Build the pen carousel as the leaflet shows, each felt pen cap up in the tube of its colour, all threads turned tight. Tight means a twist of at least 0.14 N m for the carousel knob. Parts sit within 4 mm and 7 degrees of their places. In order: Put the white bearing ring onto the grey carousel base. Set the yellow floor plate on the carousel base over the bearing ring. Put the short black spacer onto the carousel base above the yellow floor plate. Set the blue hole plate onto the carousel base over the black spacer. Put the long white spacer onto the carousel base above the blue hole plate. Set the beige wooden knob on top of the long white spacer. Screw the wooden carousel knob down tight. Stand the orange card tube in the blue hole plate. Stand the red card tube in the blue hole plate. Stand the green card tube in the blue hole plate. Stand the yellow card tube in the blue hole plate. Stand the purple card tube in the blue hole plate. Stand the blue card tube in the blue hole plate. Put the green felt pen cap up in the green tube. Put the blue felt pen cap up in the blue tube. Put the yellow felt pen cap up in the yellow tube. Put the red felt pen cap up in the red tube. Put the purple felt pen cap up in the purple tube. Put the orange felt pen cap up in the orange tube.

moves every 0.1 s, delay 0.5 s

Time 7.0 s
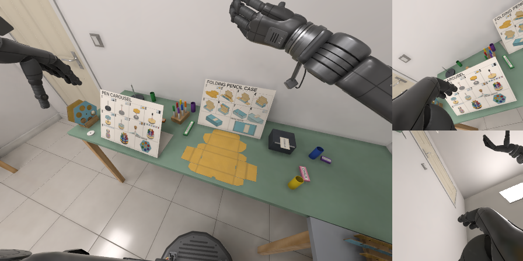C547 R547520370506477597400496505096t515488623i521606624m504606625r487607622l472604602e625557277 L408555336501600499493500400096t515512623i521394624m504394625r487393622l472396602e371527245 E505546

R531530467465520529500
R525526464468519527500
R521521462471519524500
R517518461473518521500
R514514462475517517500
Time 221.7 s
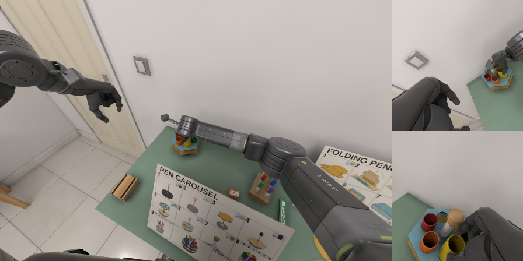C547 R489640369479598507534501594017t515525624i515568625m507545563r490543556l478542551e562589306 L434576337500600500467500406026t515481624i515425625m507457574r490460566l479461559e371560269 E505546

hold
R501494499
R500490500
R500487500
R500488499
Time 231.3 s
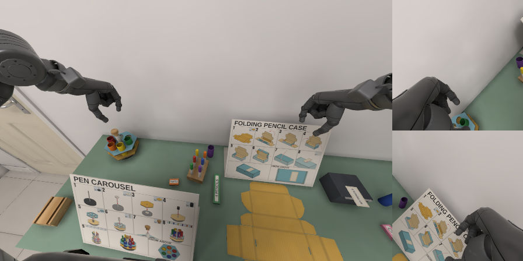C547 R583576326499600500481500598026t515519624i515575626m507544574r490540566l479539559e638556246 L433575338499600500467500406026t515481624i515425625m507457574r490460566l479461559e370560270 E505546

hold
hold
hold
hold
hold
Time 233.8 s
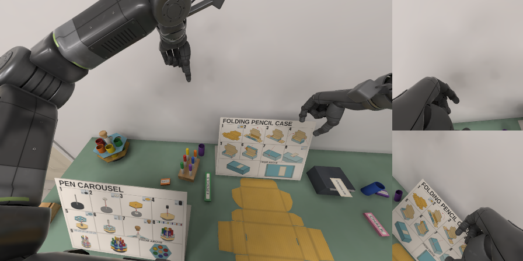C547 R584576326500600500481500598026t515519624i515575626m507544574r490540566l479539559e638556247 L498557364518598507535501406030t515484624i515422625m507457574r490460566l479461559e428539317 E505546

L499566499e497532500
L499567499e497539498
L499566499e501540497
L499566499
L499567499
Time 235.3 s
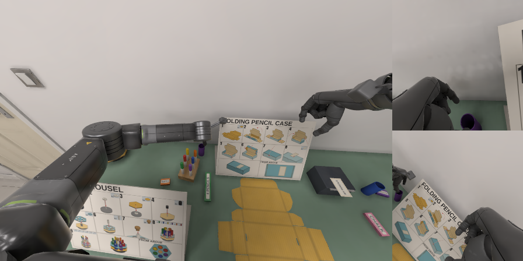C547 R584575325500600500481500598026t515519624i515575626m507544574r490540566l479539559e638556247 L507647368520598509544499410030t515484624i515422625m507457574r490460566l479461559e435586315 E505546

hold
L498498499
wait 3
L499506499
L499513499
L499518499
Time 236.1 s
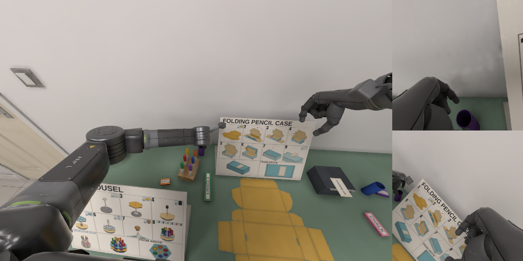C547 R584575325500600500481500598026t515519624i515575626m507544574r490540566l479539559e638556247 L507650368520597510544500410030t515484624i515422625m507457574r490460566l479461559e435587314 E505546

L499516499
L500510498
L500503499
hold
hold
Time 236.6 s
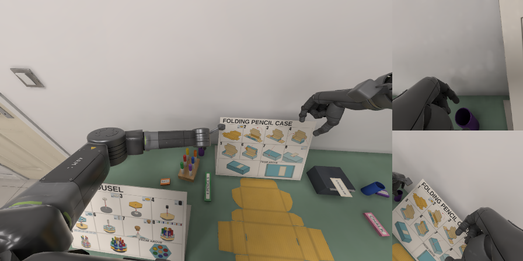C547 R584575325500600500481500598026t515519624i515575626m507544574r490540566l479539559e638556247 L507654368520597510544500410030t515484624i515422625m507457574r490460566l479461559e436589313 E505546

Lt500494500i500506500
Lt500488500i500511500
Lt500488500i500512500
Lt500489500i500511500
Lt500499499i500503499
Lt501495498i501507497m500500498r500500498l500499498
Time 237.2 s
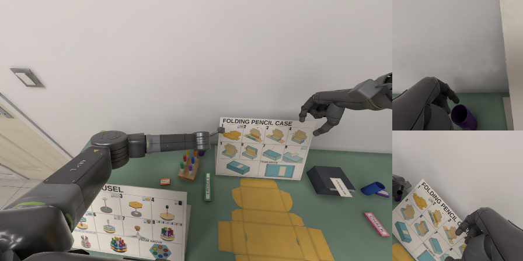C547 R584575325500600500481500598026t515519624i515575626m507544574r490540566l479539559e638556247 L507657368520597510544500410028t515483624i515423625m507457574r490460566l479461559e436591313 E505546

Lt501490497i502510497m500500497r500500497l501500497
Lm500500497r500500497l501499497
Lt501488498i501510498m500500497r500500497l501499498
L499499499m500500497r500500497l500500498
L499493499t501489498m500500497r500500497l500500498
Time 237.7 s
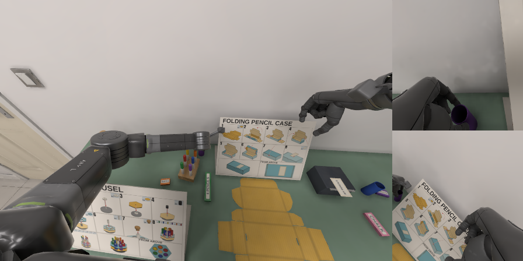C547 R584575326500600500481500598026t515519624i515575626m507544574r490540566l479539559e638556247 L507657368520597510544500410017t515476624i515432625m507457574r490460565l479461559e436590313 E505546

L499482499e497489504
L497468500i502511497m500500497r500499497l500499498e494481507
L495457500
L487451501500501500500m500500497r500499498l500499498
L476448502500502500500
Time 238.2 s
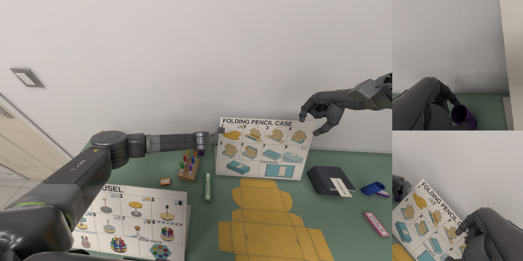C547 R584575325500600500481500598026t515519624i515575626m507544574r490540566l479539559e638556247 L507657368520597509544500410016t515475624i515432625m507457568r490460561l479460555e436590313 E505546

L461452503500504500500m500499498r500499498e459473498
L450462504499505500500e451475492
L441474505499506500500e446480485
L438485505500506499500e445487478
L436492505500506500500e446490473
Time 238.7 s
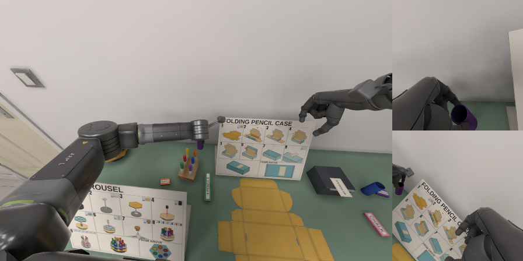C547 R583576325500600500481500598026t515519624i515575626m507544574r490540566l479539559e637556247 L503637369520597510543500410016t515475624i516432625m507457564r490459557l478459552e428580315 E505546

L436496505500506500500e450490470
L436498505500506500500
L434500506500506500500
L435500505500506500500
L435500506500506500500
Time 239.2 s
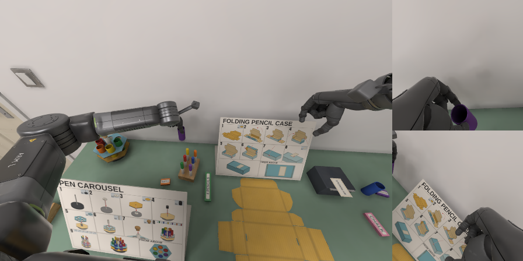C547 R584575325500600500481500598026t515519624i515575626m507544574r490540566l479539559e638556247 L476625371521597507534500406016t515475624i516432625m507456563r490458556l478459551e403571307 E505546

L436499505500506500500e473489470
L436499505500506500500
L436498505500506500500
L435499506500506500500
L436499506501506500500
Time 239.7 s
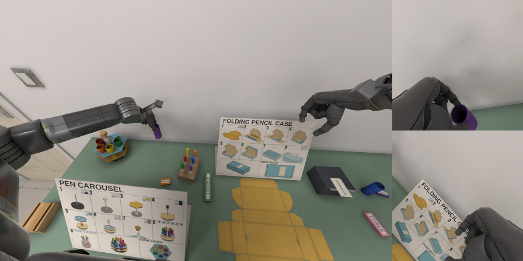C547 R584575326500600500481500598026t515519624i515575626m507544574r490540566l479539559e638556247 L444625374522597505524499403016t515475624i516432625m507456563r490458556l478459551e384568291 E505546

L435500505501506500500
L436499505500506500500
L436499506500506501500
L441504505500506501500
L447514504501506501500
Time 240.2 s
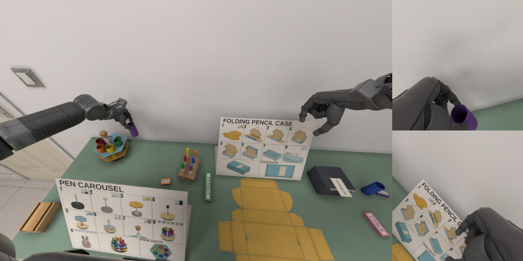C547 R584575326500600500481500598026t515519624i515575626m507544574r490540566l479539559e638556247 L413625376523597502514499401016t515475624i516432625m507456563r490458556l478459551e375564279 E505546

L463523503500504500500e508509512
L480526502e508510511
L494520501
hold
L501501499
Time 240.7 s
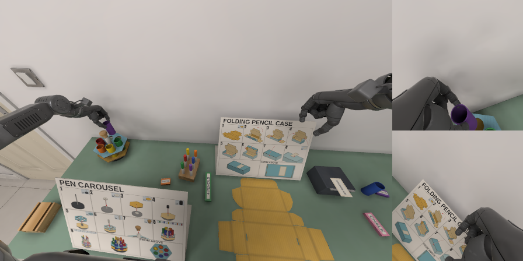C547 R584575326500600500481500598026t515519624i515575626m507544574r490540566l479539559e638556247 L383627379523597501504499400016t515475624i516432625m507456563r490458556l478459551e375567278 E505546

hold
hold
hold
L501499499
L501500499
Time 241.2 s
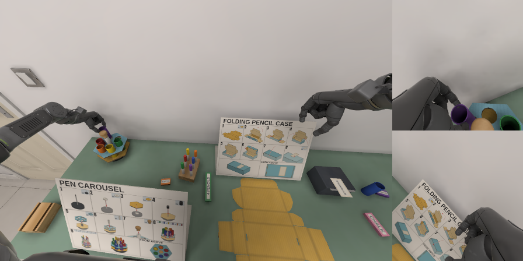C547 R584575326500600500481500598026t515519624i515575626m507544574r490540566l479539559e638556247 L377636379523597500503499400016t515475624i516432625m507456563r490458556l478459551e378570280 E505546

L501502500500500501500
L501504500
L501505500500500501500
L501505499
L501505500
L501505499
L500505499t502489497i501510498m500499499r499499500l500499499
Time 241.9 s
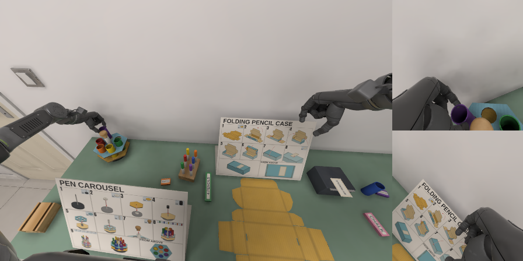C547 R584575326500600500481500598026t515519624i515575626m507544574r490540566l479539559e638556247 L377637379522598500503499400016t515475624i516432625m507456563r490458556l478459551e378571281 E505546

L500498499
hold
hold
hold
hold
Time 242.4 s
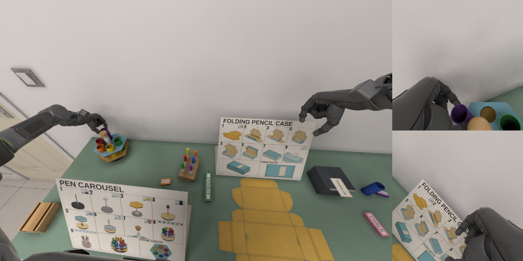C547 R584575326500600500481500598026t515519624i515575626m507544574r490540566l479539559e638556247 L378639380522598500503500400016t516475624i516432625m507456563r490458556l478459551e378572281 E505546

hold
L500495499
L499491499
L499488499
L500489499
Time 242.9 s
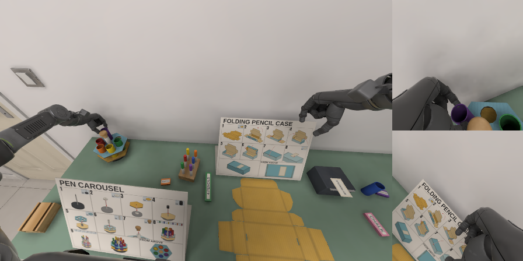C547 R584575326500600500481500598026t515519624i515575626m507544574r490540566l479539559e639556247 L378639379522598500503499400017t516474624i515431625m507455562r489457556l478458551e378572281 E505546

L501492500
Lt500490498i501512497
hold
L501499499
hold
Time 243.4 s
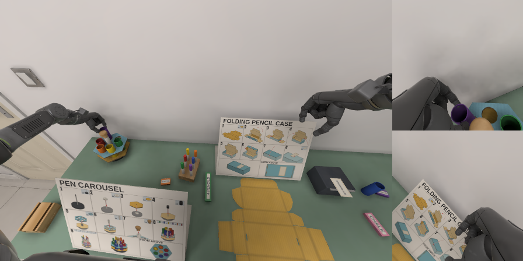C547 R584575326500600500481500598026t515519624i515575626m507544574r490540566l479539559e638556247 L377636379522598500503499400017t516474624i515431625m507455562r489457556l478458551e378570281 E505546

L501500498
L501502498502500500500
L501504497503500500500
L501505498
L501504499
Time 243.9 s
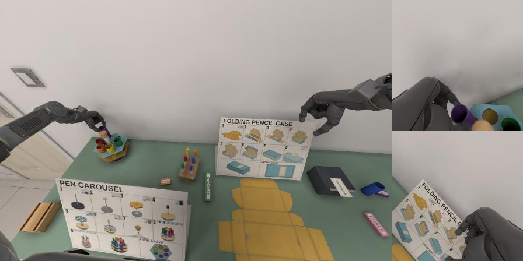C547 R584575326500600500481500598026t515519624i515575626m507544574r490540566l479539559e638556247 L377635380522598500503499400017t516475624i515432625m507455562r489457556l478458551e378570281 E505546

L501505499
L500505499
L500505499
L501505500t499489498i502511498
L501505500
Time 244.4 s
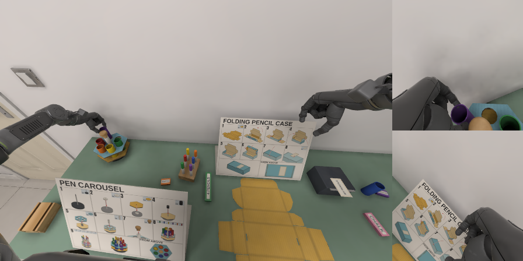C547 R584575326500600500481500598026t515519624i515575626m507544574r490540566l479539559e638556247 L378637379522598503503502400017t516475624i515432625m507455562r489457556l478458551e377571280 E505546

L501505499
L500505499
L500505499
L500505499
L500505499
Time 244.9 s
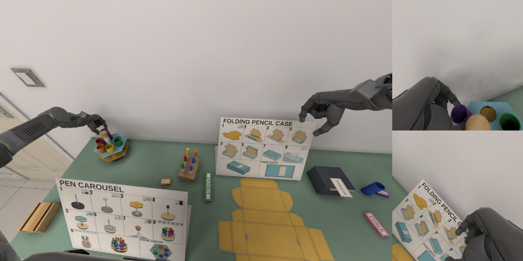C547 R584575326500600500481500598026t515519624i515575626m507544574r490540566l479539559e638556247 L378641379522598502503502400017t514475624i515432626m507455562r489457556l478458551e378573280 E505546

L500505499
L501505499t502489497
L501505499
L501505499
L500505500
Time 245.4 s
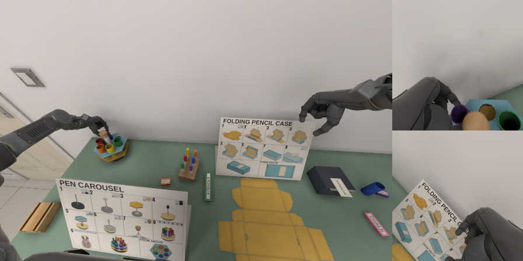C547 R584575326500600500481500598026t515519624i515575626m507544574r490540566l479539559e638556247 L378644379522598502503502400017t514475624i515432626m507455562r489457556l478458551e378574281 E505546

L500505500
L500505499
hold
L501500499
hold
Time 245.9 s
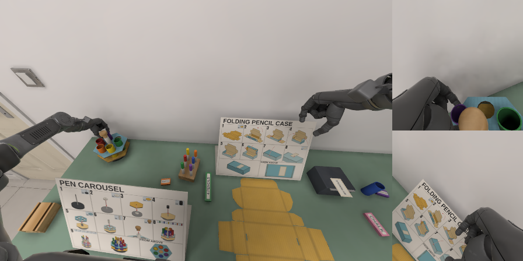C547 R584575326500600500481500598026t515519624i515575626m507544574r490540566l479539559e638556247 L378647379522598502503502400017t515475624i515432626m507455562r489457556l478458551e379576281 E505546

hold
hold
R512506501499506503500t500498500i500501500 Lt502492499i501509498
R526513502499514506500t500497500i500503500 Lt500497499i500503499
R542522503498523509500t500497500 Lt500501500i500499500
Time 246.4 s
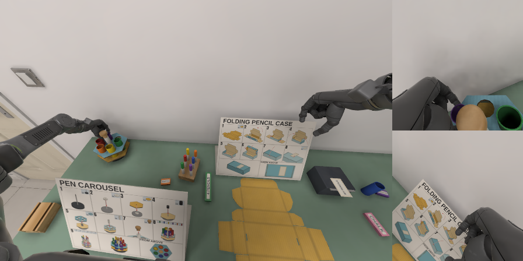C547 R584575326500600500481500598026t515519624i515575626m507544574r490540566l479539559e638556247 L378648379522598503503502400017t515475624i515432626m507455562r489457556l478458551e380577282 E505546

R551527503498527510500 Li500499500
R557532504498531511500 Lt500502500i500498500
R559533504498532511500 Lt500502500i500498500
R559534503498532510500 Lt500505500i500495500m500500501r500500501l500500501
R559534502498532508500 L500497500i500496500m500501505r500502503l500502504
R558534500498531506500 L499488501m500502507r501503504l501503504
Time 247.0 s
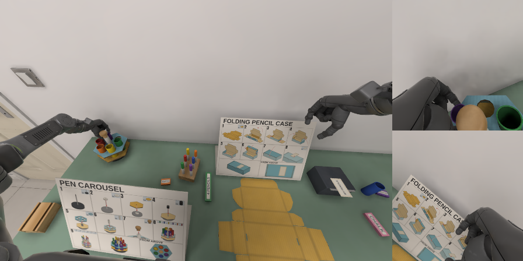C547 R595582327491600499502502600030t515516624i515578626m507544574r490540566l479539559e640557238 L378648379522598502503502400019t515476624i515430626m507455562r489457556l478458551e380577282 E505546

R558534498498531505500 L498475503m500502508r500502506l501501503
R557534496499530504500 L498461504m500500506
R556534494499530503500 L500452503m500500504r500500504l500500502e492476496
R557534493499530501500 L500443502
R556534492498529500500 L500438500r500500502l500500502
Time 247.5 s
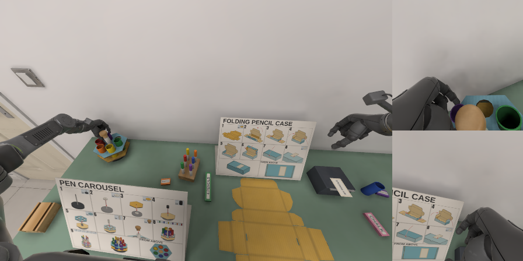C547 R623598329475597504553510584031t515516624i515578626m507544574r490540566l479539559e640556229 L378648379522598502503502400026t515481624i515425626m507456566r490459558l478459553e379576281 E505546

R555533490498528498500 L500436500r500500502
R554533489499527497500 L500436499l501500502
R555533487499527495500 L503436498
R554532486499526494500 L506437494500499500500
R554532485499526493500e498512521 L513439489499498501500l500501501
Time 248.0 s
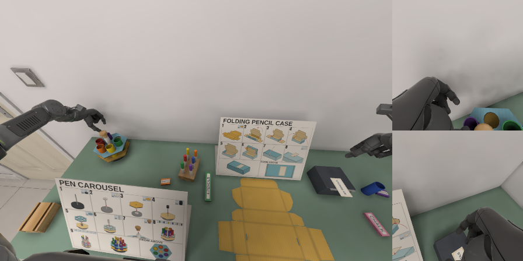C547 R651615328474595515587516547031t515516624i515578626m507544574r490540566l479539559e640558230 L377626381521598503503502400026t515481624i515425626m507457574r490460565l478460557e376565279 E505546

R552531485499525493500e497513527 L520443483499496502500
R550531485499524493500 L531451476499495503500
R546531486498522493500 L538462470499494504500
R531529489499515494500 L545475465498493505500
R517525495499508496500 L548484463498492505500
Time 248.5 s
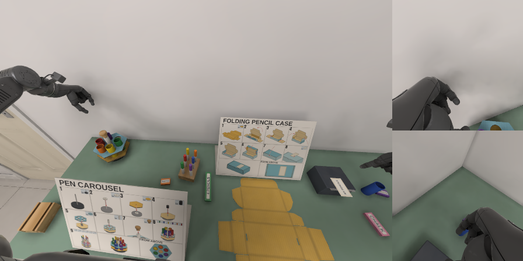C547 R679632322488597522599511504031t515515624i515578626m507544574r490540566l479539559e639563237 L379595379521598503504502400026t515481624i515425626m507457574r490460566l479460559e374557276 E505546

R506515498 L550493461498492505500
R501505500 L550497460498492505500
L550500460498492504500e502495503
R498499500 L551500460498492504500e505491510
L549501462497492504500
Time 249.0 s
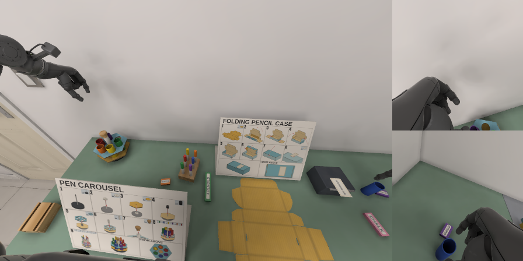C547 R700648316506597522595501470031t515515624i515578626m507544574r490540566l479539559e636572250 L396576366514599503514501401026t515481624i515425626m507457574r490460566l478461559e370553268 E505546

L546501465497493505500
L537501472497494504500
L527501480498496503500
R499498500 L514500489
hold
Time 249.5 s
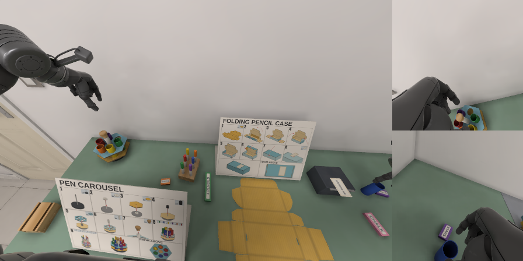C547 R701650316507597521595500468031t515515624i515578626m507544574r490540566l479539559e635573251 L420575347505600503528501404026t515481624i515425626m507457574r490460566l478461559e371550270 E505546

hold
L499500499
hold
hold
L499500500
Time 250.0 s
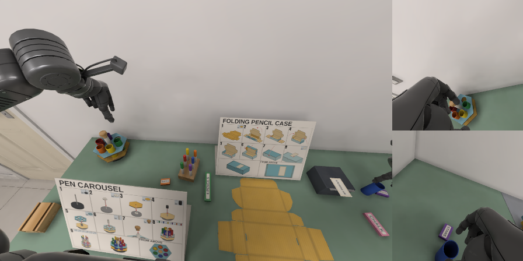C547 R701651316507598521595500469031t515515624i515578626m507544574r490540566l479539559e635573251 L434575337500600501536501407026t515481624i515425626m507457574r490460566l478461559e374548278 E505546

R498498500 L500501500
hold
hold
hold
R499505500501501500500
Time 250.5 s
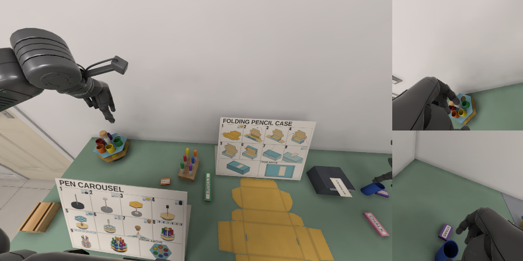C547 R701651316507598521595500469031t515515624i515578626m507544574r490540566l479539559e635573251 L434575337500600500536500407026t515481624i515425626m507457574r490460566l478461559e375548278 E505546

R499512500
R499517500
R499515500
R499509499
hold
R499499500
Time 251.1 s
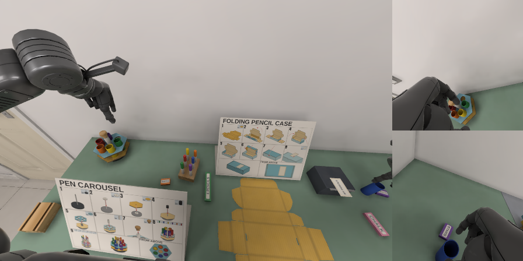C547 R701653316507597522595500468031t515515624i515578626m507544574r490540566l479539559e635574252 L434575337500600500536500407026t515481624i515425626m507457574r490460566l478461559e375548278 E505546

hold
hold
R499498499t500506500i500494500
Rt500512500i500488500
Rt500512500i500487500
Rt500511500i500493500
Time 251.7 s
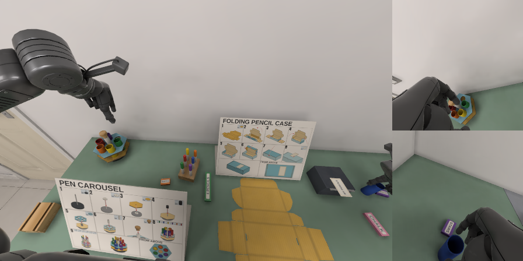C547 R701657316507597522595500468031t515515624i515578626m507544574r490540566l479539559e634577254 L434575337500600500536500407026t515481624i515425626m507457574r490460566l478461559e375548278 E505546

Rt500501499i500495498
Rt500505498i501491497m500500499r500500498l500501499
Rt501509497i502487496m500500497r500500497l500500497
Rt501512497l501500497
Rt501513497m500500497r500500497l501501497
Rm500500497r500500497l501501498
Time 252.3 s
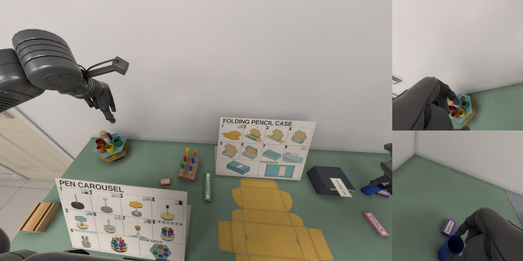C547 R701657316507597522595500468017t515525625i515569627m507544574r490540566l479539559e634577254 L434575337500600500536500407026t515481624i515425626m507457574r490460566l478461559e375548278 E505546

R499492500m500500497l500500498
R499481500m500500497r500500497l500500498
R499467500
R498456500500499501500m500500497r499501497l500501498
R492449501500497502500
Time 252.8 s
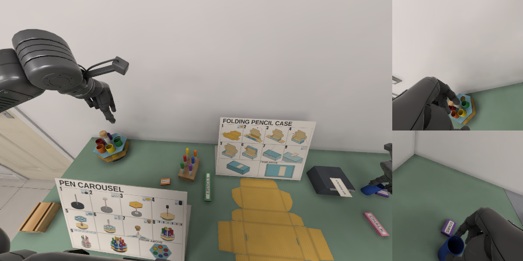C547 R701657316507597522595500468017t515524624i515567625m507544570r491540562l479540555e634577254 L434575337500600500536500407026t515481624i515425626m507457574r490460566l478461559e375548278 E505546

R483445505500493504500m500500497
R470446509500488506500m500501498r500501499l500501499
R460452512501483508500
R452459514501480509500
R449463515500479510500r500501499
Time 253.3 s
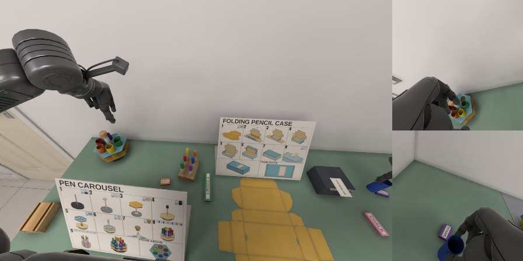C547 R701645316506597522595501468017t515524624i515567625m507544565r490541558l479540552e637569248 L434575337500600500536500407026t515481624i515425626m507457574r490460566l478461559e375548278 E505546

R448465515500478509500
R447466515501476509500
R447467514501475507500
R446467513501474506500
R444467511502473505500
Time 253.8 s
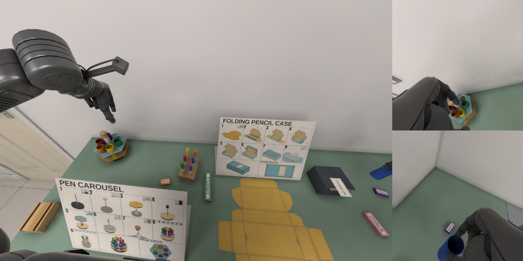C547 R683621321490597522599512492017t515524624i515567625m507545563r490542557l478541551e639561237 L434575337500600500536500407026t515481624i515425626m507457574r490460566l478461559e375548278 E505546

R444468510502472504500
R443468508502471502500
R442469507503470500500
R442469505504469498500 L499500500
R441469503504468496500
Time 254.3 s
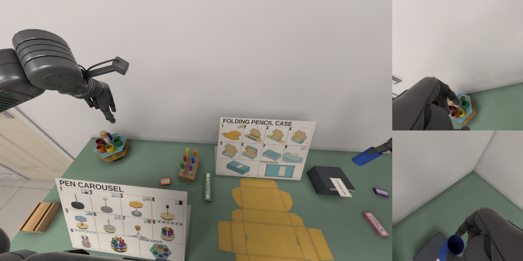C547 R657605327471595514592523532017t515524624i515567625m507545563r490542556l478541551e640558233 L434575337500600500536500407026t515481624i515425626m507457574r490460566l478461559e375548278 E505546

R440471501504467494500e500497509
R440475500504467492500e499496511 Le499498498
R441479498505467490500
R442482496505467489500
R444483494506468488500
